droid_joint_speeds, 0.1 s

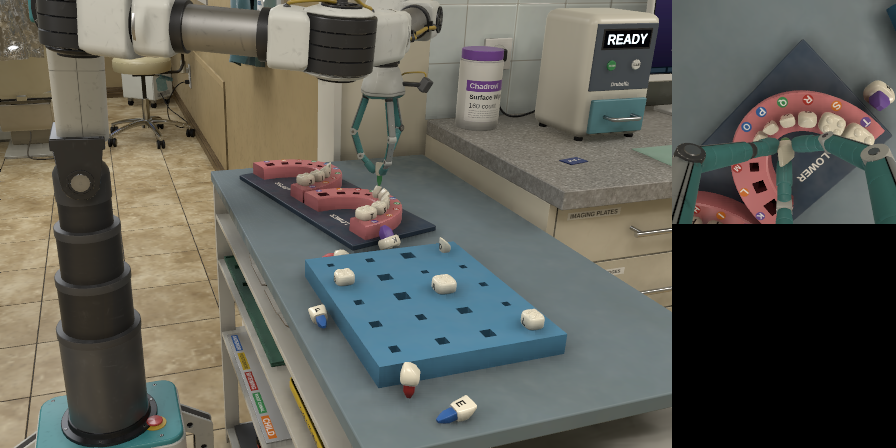R joints 88 32 -87 84 -94 91 23, 568 -79 115, 0 0 -100, -87 -49 0, 12, tips 0 -11 199, 12 7 199, -10 6 199. Torso joints 360. Base. Camera 66 -1328 527, 29 88 -37, 95 -31 2

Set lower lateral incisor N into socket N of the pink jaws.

[-0.11, -0.17, -0.04, -0.11, -0.09, -0.08, 0.58, 1.00, 0.000, 0.000, 0.000, 0.000, 0.000, 0.000, 0.000, 0.000, 0.000, 0.000, 0.000, 0.000, 0.00]
